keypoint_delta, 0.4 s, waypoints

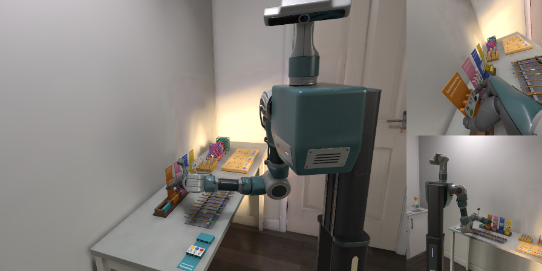R -172 523 1087, -80 48 36, 41 0 91, 39, tips 15 10 125, 15 83 126, 6 44 66, -10 42 59, -22 41 54. Base. Camera 625, -1 26 97, 100 5 0

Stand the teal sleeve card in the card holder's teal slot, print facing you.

R521502487499500496503500504t500500500i500501500m500499507r500498504l500500503 B500500500
